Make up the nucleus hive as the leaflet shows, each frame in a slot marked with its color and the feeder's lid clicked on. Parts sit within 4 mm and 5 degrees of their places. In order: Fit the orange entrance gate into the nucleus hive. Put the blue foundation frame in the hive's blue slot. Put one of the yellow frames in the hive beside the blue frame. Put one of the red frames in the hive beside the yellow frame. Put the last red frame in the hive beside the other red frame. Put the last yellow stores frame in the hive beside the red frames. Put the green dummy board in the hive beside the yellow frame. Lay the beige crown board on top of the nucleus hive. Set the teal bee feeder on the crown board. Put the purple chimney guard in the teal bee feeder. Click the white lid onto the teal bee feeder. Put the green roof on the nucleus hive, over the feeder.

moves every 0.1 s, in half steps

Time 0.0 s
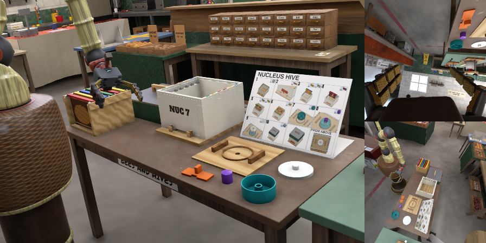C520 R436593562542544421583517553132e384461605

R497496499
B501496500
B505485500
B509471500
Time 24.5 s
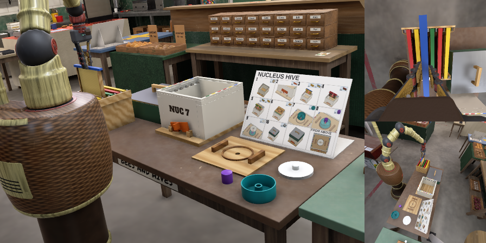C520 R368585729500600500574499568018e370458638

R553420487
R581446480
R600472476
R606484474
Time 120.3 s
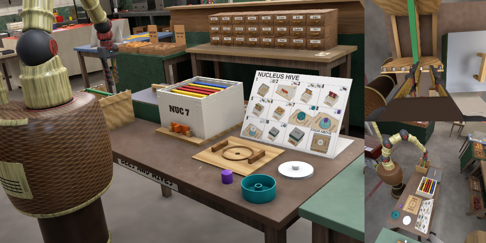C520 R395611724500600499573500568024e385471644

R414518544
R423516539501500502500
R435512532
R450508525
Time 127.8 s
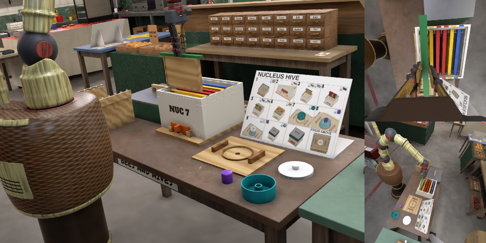C520 R489574663500600499574501567018e418452605

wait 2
R496494498
R495494499
hold
R496496500
hold
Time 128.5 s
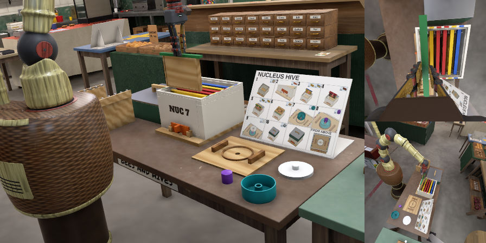C520 R489574663500600499574501567018e418452604

hold
R498512497
R497532495
R497560495
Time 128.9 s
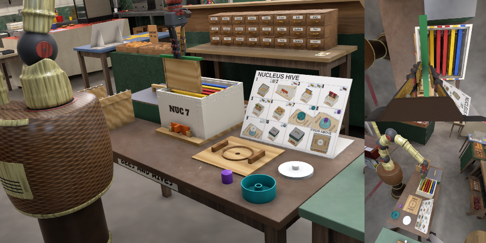C520 R488578663500600499574501567018e419453605

R499576498
R497592499
R497594499502500499500
R496592498
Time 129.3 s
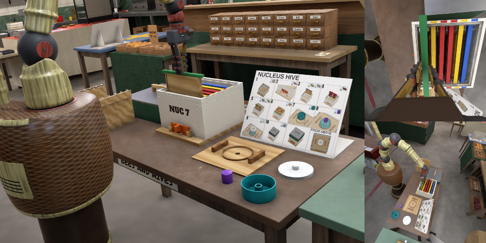C520 R488597663500600499574501568018e425461611

R499582498
R499568498
R499554498
R497540499
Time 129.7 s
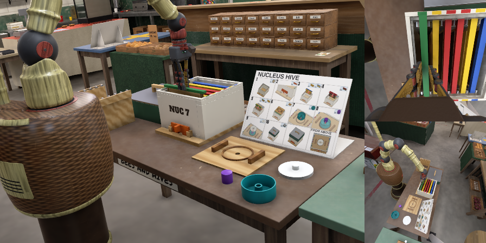C520 R489613663500600499574501568018e431469615

R497530499
R497522499
R496520498
R496516500
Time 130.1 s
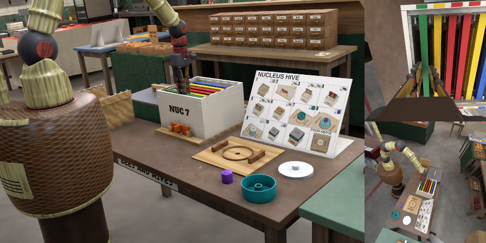C520 R488620663500600500574500567019e433473617

R498506501
hold
R497500499
hold
hold
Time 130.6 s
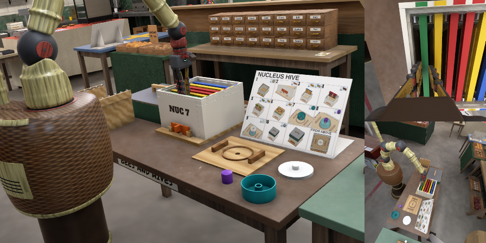C520 R488621663501600499574500567019e433474618

R497498499501500502510
R497498499501500502505
hold
hold
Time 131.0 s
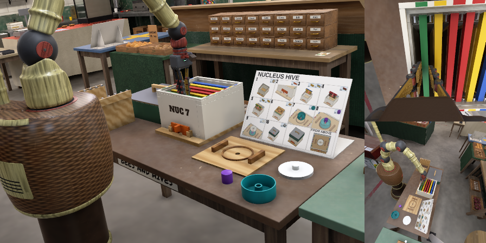C520 R488621663500600499574501567021e433474618

R499498498
hold
hold
hold
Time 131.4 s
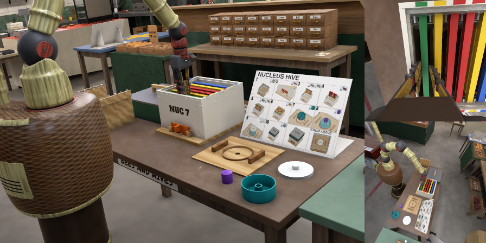C520 R488622663500600499574501567024e433474617

R497486499
R497468499
R502444492502502499500
R508424479502508499500
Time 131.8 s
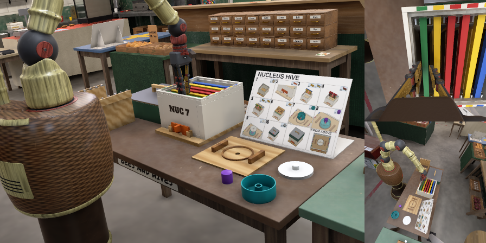C520 R489616663500600499574500567024e431470615

R519430458500518500500
R532458437498530501500
R542488422498536501500
R546498417500538500500
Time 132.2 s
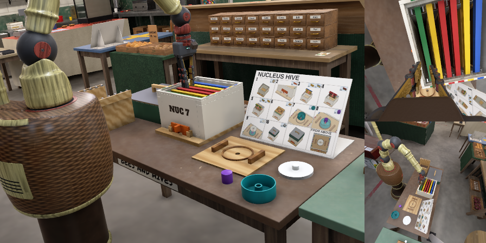C520 R495606650500600499586500551024e432464607

R546498417500538500500
R543496416500538500500
R542496417499538498500
R541498420499538498500
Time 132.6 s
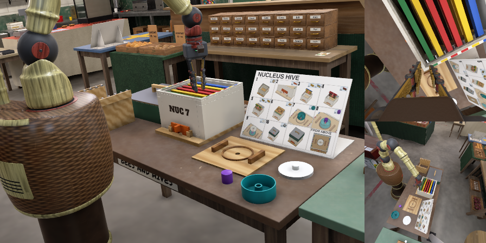C520 R505607633500600500597500525024e436464598

R538504426499538498500
R534514436497538499500
R529526443497538499500
R523536452499538498500
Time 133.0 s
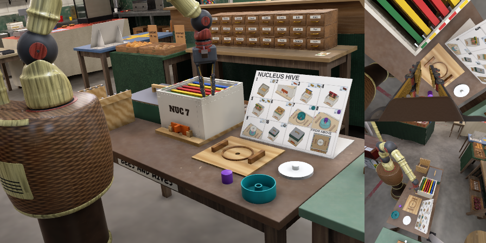C520 R513610618500600500600500497024e442467592

R519544461499538498500
R516552467500538500500
R512560474500538500500
R508566479499538498500
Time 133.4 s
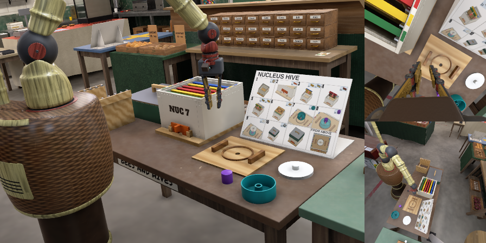C520 R518622611499600500595501468024e449475590

R505572485499538498500
R501578490501538497500
R501578495501536497500
R499574498499532498500
